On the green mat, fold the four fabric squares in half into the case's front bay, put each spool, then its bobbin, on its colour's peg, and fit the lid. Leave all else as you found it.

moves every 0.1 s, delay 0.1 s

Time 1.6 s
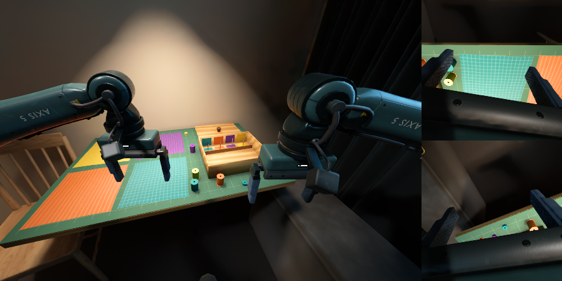C531 R538567300500600499400500496110e611531291 L458567315500600501400500497110e391531285 E499531

hold
B504502503
B513507510
B527514520
B539521529
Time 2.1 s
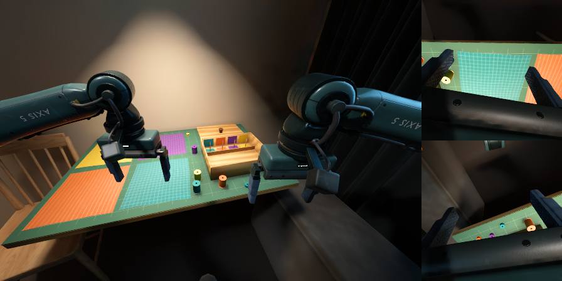C531 R538567300500600500400500496110e611531292 L458567315500600501400500497110e391531286 E499531

B548527536
B553530540
B554530541
B552529539
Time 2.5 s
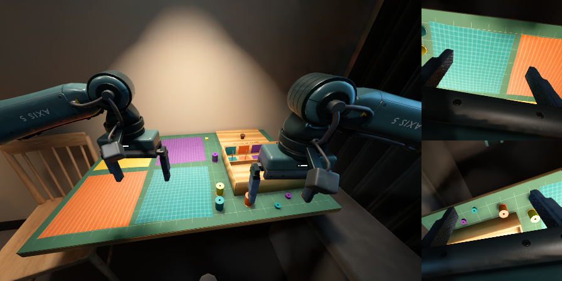C531 R538567300500600499400500496110e611530291 L458567315500600501400500497110e391531285 E499531

B545525534
B534519526
B521512517
B509505507
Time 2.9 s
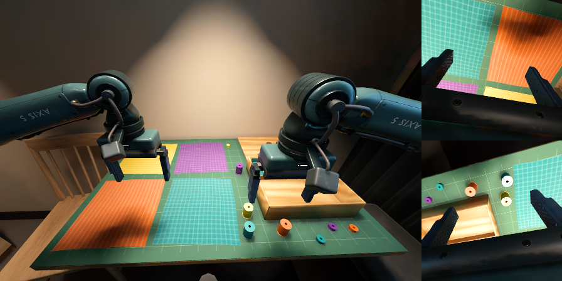C531 R538567300500600499400500496110e611530291 L459567315501600501400501497110e391531285 E499531

hold
hold
hold
hold
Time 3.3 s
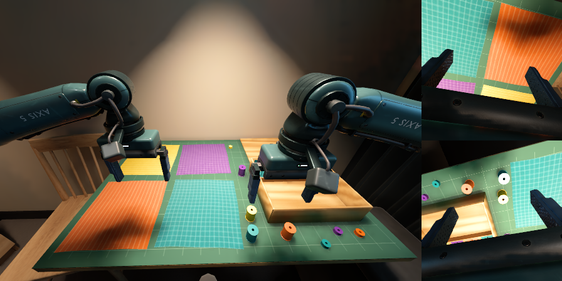C531 R538567300500600499400500496110e611531291 L458567315500600501400500497110e391531285 E499531

hold
hold
R500500500500504500500 L500500500500496500500
R500500501500509500492 L500500500500491500492
R500500501500514500500 L500500500500486500500
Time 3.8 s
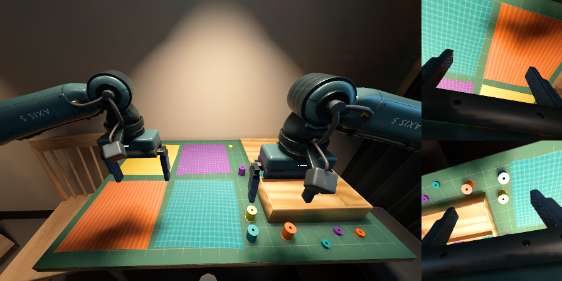C531 R538567300500600499400500502109e611530291 L458567315500600501400500491106e391530285 E499531

R500500501500518500484 L500500501500483500487
R500500502500520500500 L500500501500481500500
R500500502500520500489 L500500501500480500489
R500500503500520500500 L500500501500480500500
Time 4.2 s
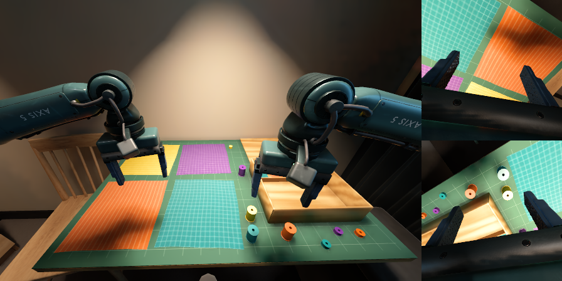C531 R538567301500600499404500529084e611530291 L458567315500600501406501466084e391530285 E499531

R500500503500520500488 L500500501500481500488
R500500504500519500500 L500500502500481500500
R499500504500519500489e499494499 L500500502500480500489
R499500504500520500500 L500500502500480500500
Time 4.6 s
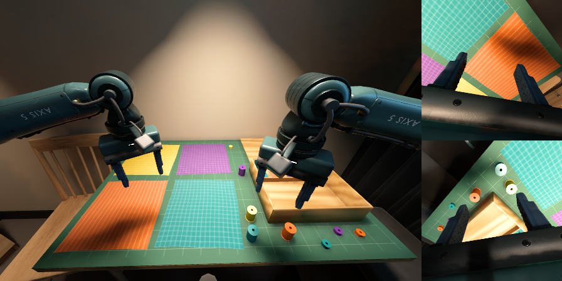C531 R538567302500600499416501554063e611528291 L458567316500600501419501441063e391529285 E499531

R500500504500520500492 L500500502500481500492e500495499
R500500505500520500500 L500500502500481500500
R500500505500520500496 L500500502500481500496
R500500505500519500500 L500500502500480500500
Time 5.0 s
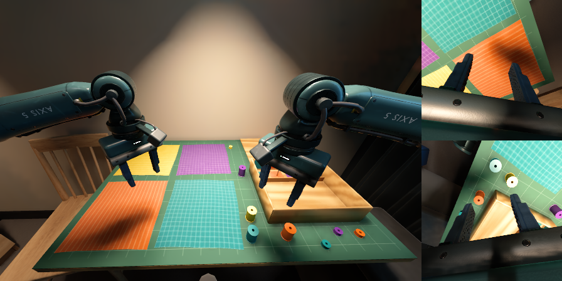C531 R538568304500600499433501574051e611527290 L458567316500600501436501423051e391528285 E499531

R500500505501519500500 L500500503500480500500
R500500506501520500500 L500500503500481500500
R500500506500520500500 L500500503500481500500
R499501506500520500500 L500501503500481500500
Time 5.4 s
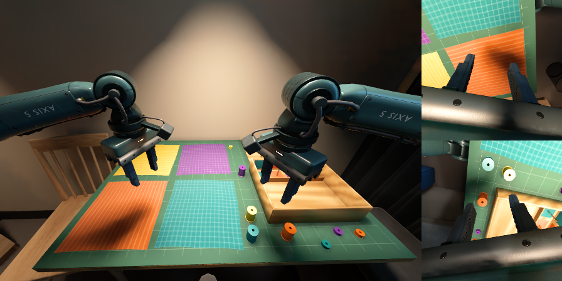C531 R538568306500600500460500591051e610527290 L458567318500600500464500407051e392528285 E499531

R499502506500520500500 L501502503500480500500
R498502507500520500500e498495500 L501502503500480500500e500496499
R498502507500519500500 L501502503500481500500
R498503507500519500500 L501503502500481500500
